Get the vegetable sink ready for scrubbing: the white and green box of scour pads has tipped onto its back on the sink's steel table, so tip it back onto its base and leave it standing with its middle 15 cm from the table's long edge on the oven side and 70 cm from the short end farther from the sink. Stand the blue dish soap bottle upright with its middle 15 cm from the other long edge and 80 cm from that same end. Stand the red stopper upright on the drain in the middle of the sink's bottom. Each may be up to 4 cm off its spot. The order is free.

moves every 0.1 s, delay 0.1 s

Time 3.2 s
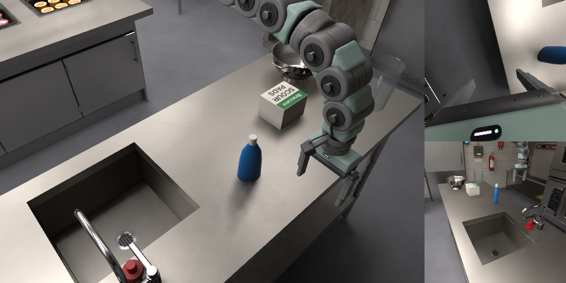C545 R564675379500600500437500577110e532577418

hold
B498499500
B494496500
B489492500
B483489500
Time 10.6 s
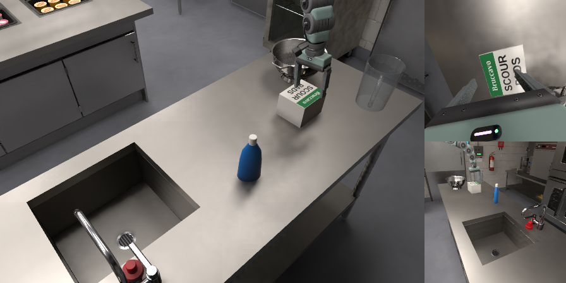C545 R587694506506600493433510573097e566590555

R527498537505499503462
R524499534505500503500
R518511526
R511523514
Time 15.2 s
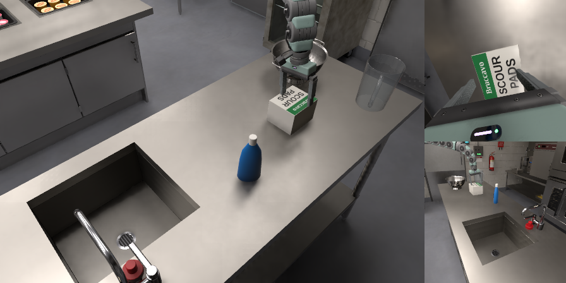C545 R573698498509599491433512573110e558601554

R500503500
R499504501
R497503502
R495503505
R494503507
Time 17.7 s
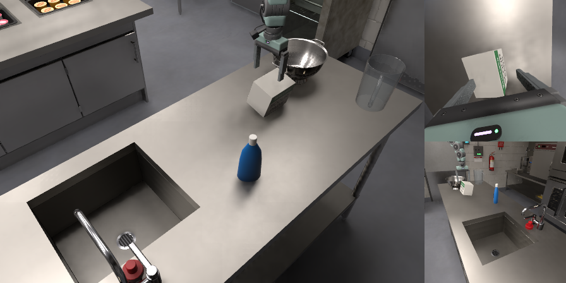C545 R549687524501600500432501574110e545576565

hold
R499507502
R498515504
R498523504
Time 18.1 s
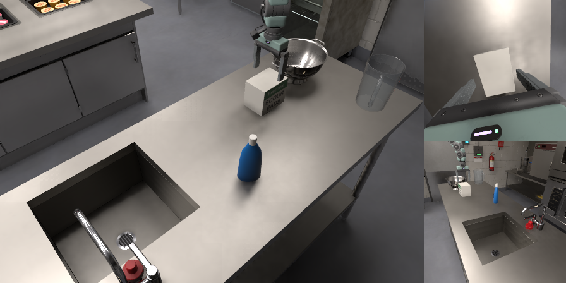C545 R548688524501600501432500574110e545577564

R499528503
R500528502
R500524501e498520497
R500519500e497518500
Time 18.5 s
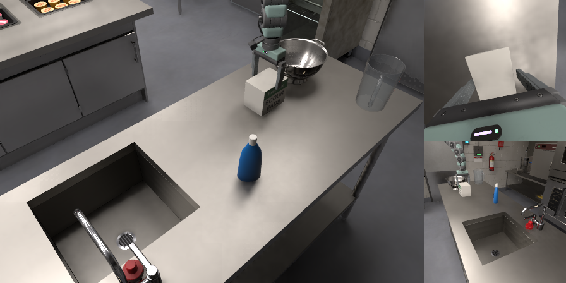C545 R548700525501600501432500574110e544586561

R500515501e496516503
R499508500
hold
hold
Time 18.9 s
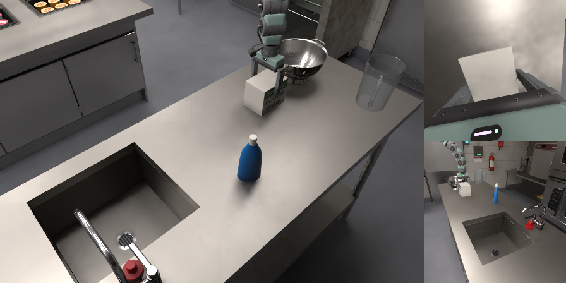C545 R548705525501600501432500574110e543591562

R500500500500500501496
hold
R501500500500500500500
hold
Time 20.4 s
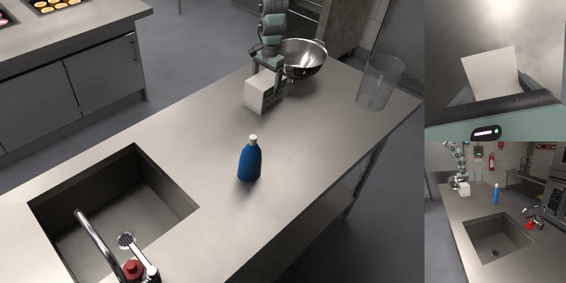C545 R548705525500600501432500574099e543590562

R499479499
R500481500
R500488500
R500495500
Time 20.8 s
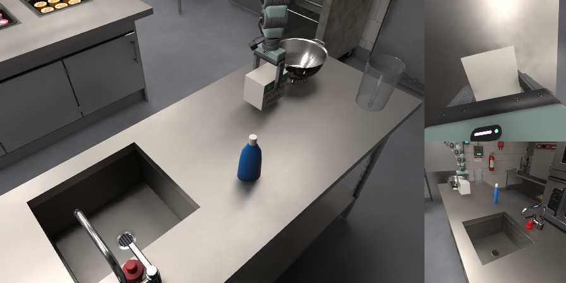C545 R548698525500600500432500574099e544584564

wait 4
R500499499
hold
R500499499
hold
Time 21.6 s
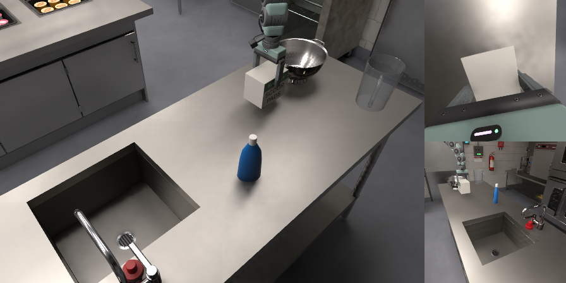C545 R548697525500600501432500574099e544584564

hold
B501502500
B505509500
B511519499
B517530499
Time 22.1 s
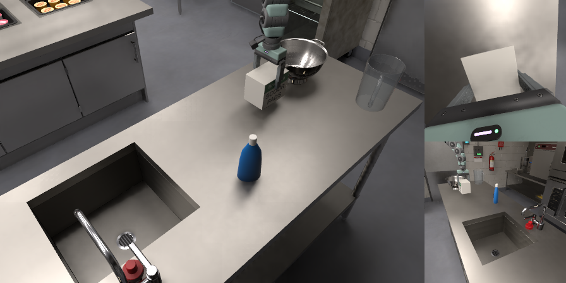C545 R548697521500600501432500574099e544584559

B522539499
B526546499
B529550498
B530554498
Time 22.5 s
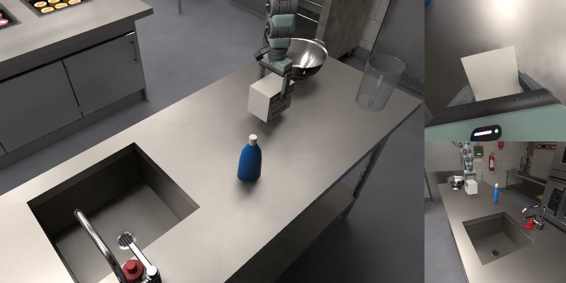C545 R551697502500600501433500574099e546584544

B531555498
B531555498
B530552498
B527548499
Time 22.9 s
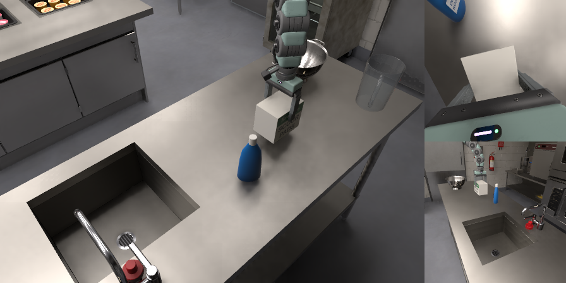C545 R554696474500600501433500574099e550584516

B523541499
B519534499
B514525499
B508515499
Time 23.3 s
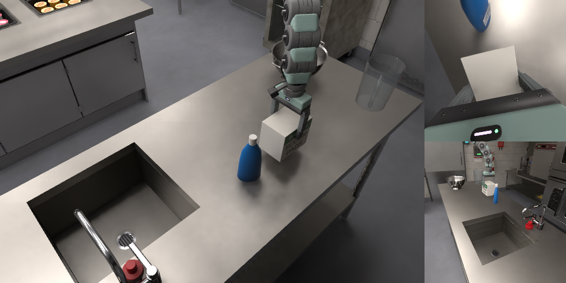C545 R557696453500600501433500575099e554584492

hold
hold
hold
hold
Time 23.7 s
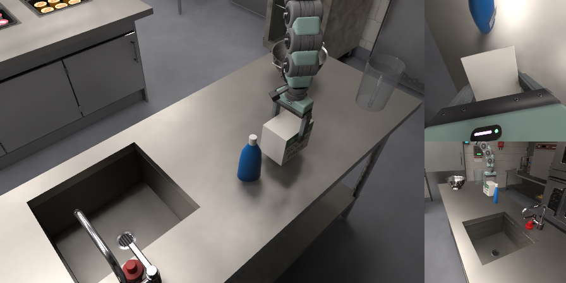C545 R557697452500600501433500575099e554584491

hold
R502499492500495500500
R505499484500489500500
R507500476500483500500
R506503475500480500500
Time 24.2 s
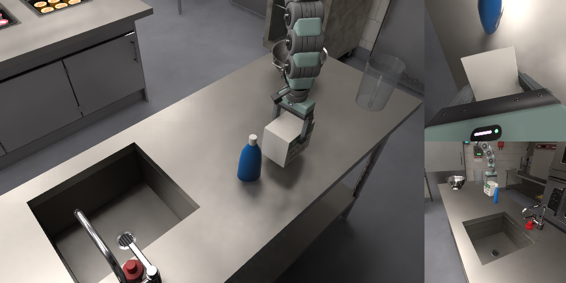C545 R559696449500600501428500569099e554585489

R504512480499486500500
R502521490
R501521497
R500514499
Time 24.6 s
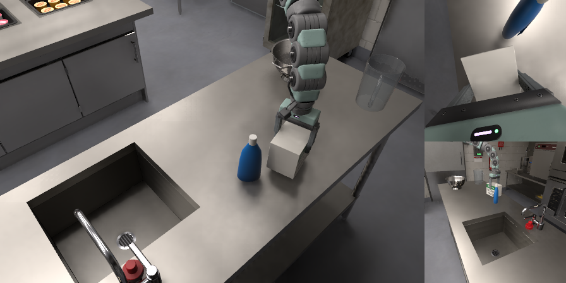C545 R560701441500600502416499554099e555596485

R499507499
hold
hold
R500499500
hold
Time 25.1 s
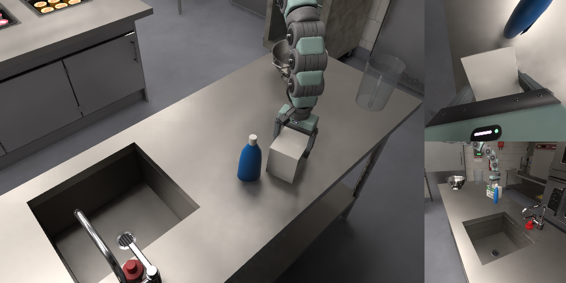C545 R560705441500600501416500554099e555599485

hold
hold
R500500500500500500511
hold
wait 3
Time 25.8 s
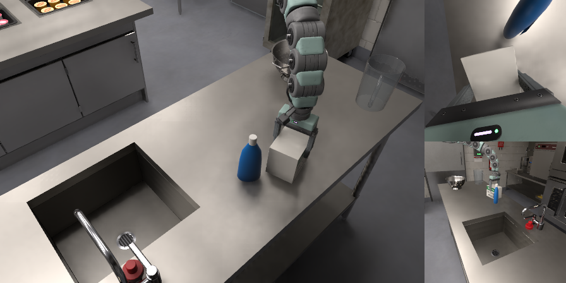C545 R560705441500600501416500554100e555599485

hold
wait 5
R500501501
hold
hold
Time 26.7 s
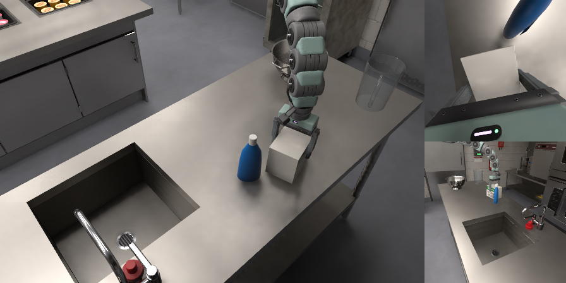C545 R560705441500600501416499554110e555599485

hold
R500489500
R500478500500500500490
R497465497
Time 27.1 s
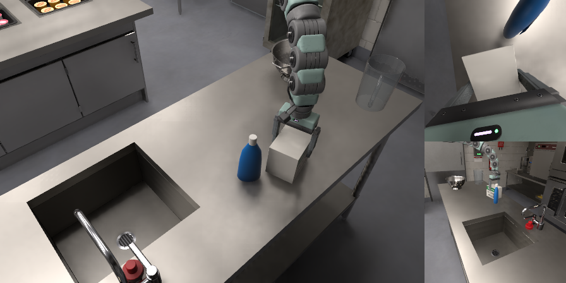C545 R560702441500600500416500554110e555597485

R494458494499503501500
R483462482496511504500
R474474474493519506500e497482497
R468479472491523508500e497491498
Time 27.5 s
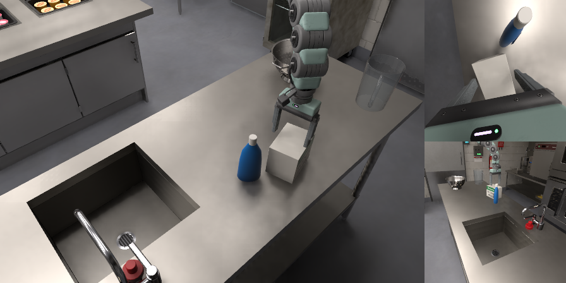C545 R555687436496600496422499563100e554584486

R461481477491524510500e497497499
R458482483492525512500e499495500
R457483490493524512500e500498498
R457483495494523513500
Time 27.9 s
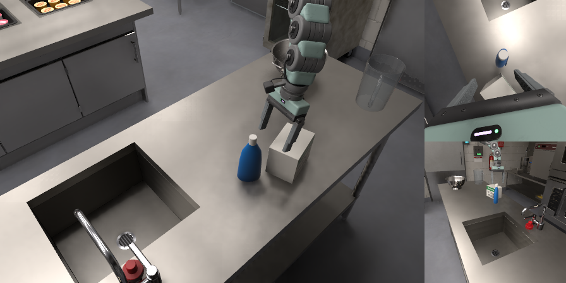C545 R539679427478597488450499586100e553582485

R459484500495521512500
R469488502497517510500e501505498
R477492503498512507500
R490497501499506504500
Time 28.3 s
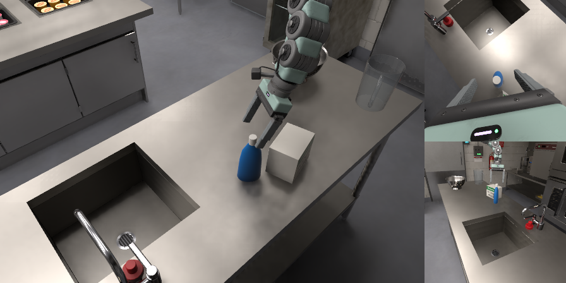C545 R524674427461592491476499597100e553581483

hold
hold
hold
R501508501
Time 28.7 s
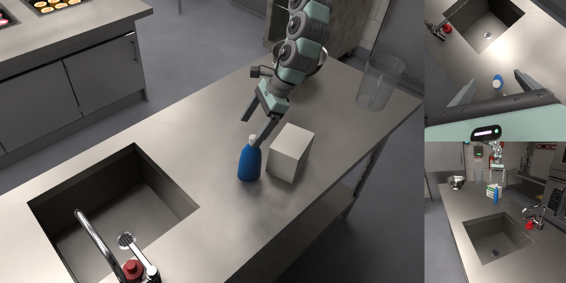C545 R522673427459591492479499598100e553582483

R501518503
R501529505
R501535505
R502537503
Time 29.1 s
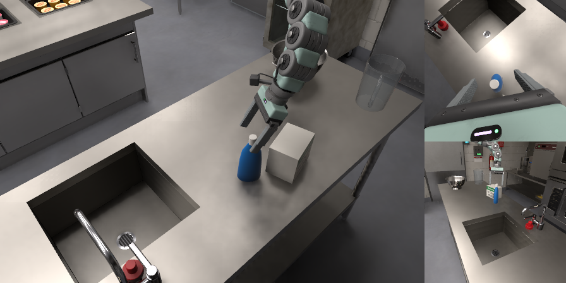C545 R522682428459591492479499598100e553587483

R502534501
R501530500
R501527499
R500521498
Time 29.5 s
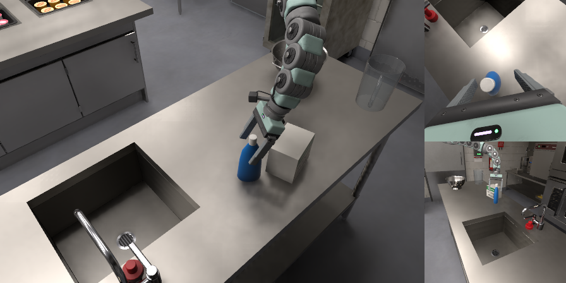C545 R523696429459591493479498598100e555600483

R500518500
R500509499
hold
hold
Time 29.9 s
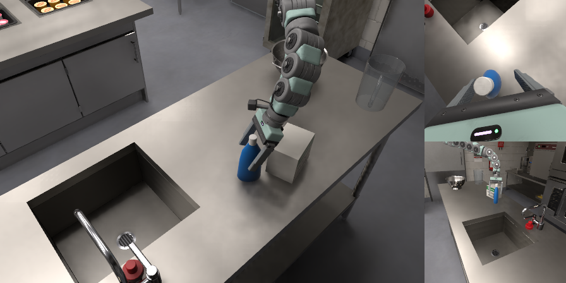C545 R523702429459591492479499598100e556608484

hold
R500500500500500500460
R500500500500500500460
R500500500500500500460
hold
R500500500500500500460
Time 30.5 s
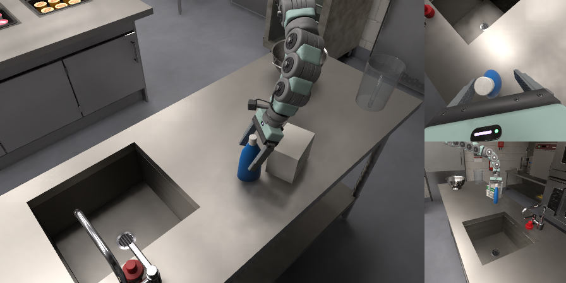C545 R523702429459591492479499598094e556608484

R500500500500500500460
R500500500500500500460
R500500500500500500460
R500500500500500500460
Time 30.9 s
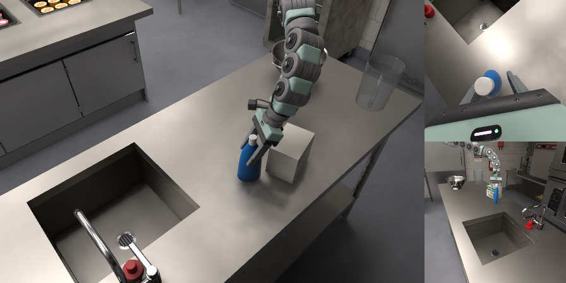C545 R523701429459591492479499598060e556608484

R500500500500500500460
R500500500500500500460
R500500500500500500460
R500501501500500500460
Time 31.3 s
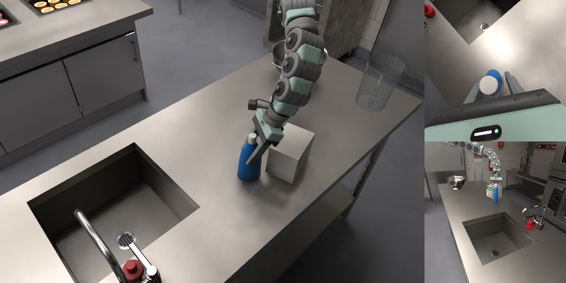C545 R523701429459591492479499598047e556608484

R500501501500500500460
R499500501500500500490
R499500501500500500490
R499501501500500500490
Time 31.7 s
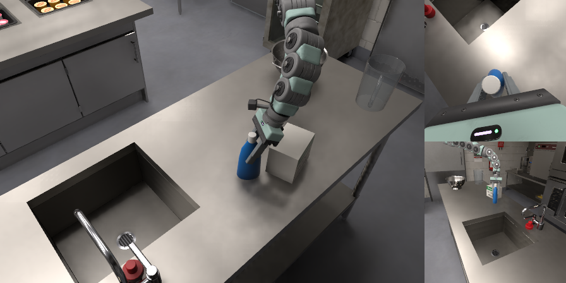C545 R523701429459591491479500598040e556608484

R500501500
hold
hold
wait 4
R500492500
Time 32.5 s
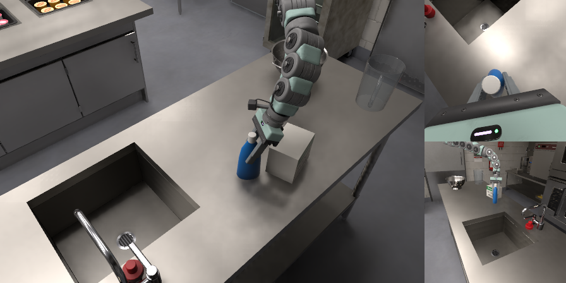C545 R523701429459591492479499598040e556608484

R500483500
R499476498
R499477498
R500485499
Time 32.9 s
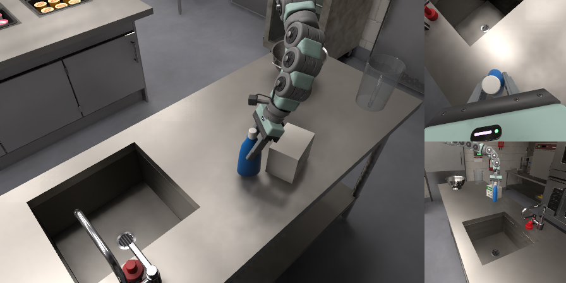C545 R523696429459591491479500598040e555602484

hold
hold
hold
hold
hold
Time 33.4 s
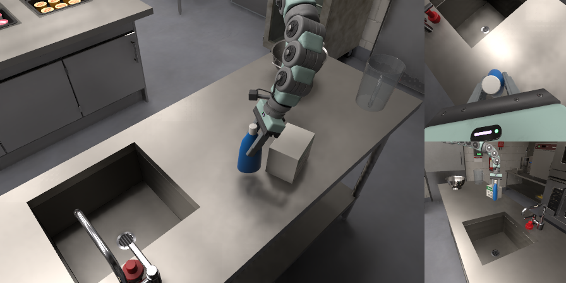C545 R523693429459591492479499598040e554599484

R500498498
R500497498
hold
hold
hold
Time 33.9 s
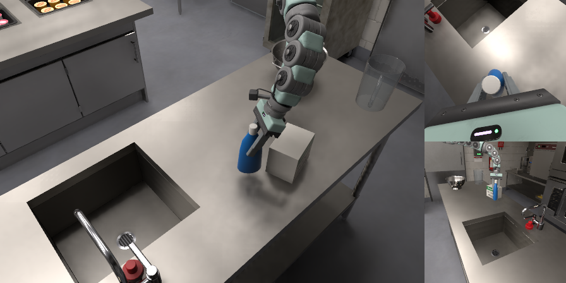C545 R523693429459591491479500598040e554599484

B500498500
B501490500
B501480500
B502469500
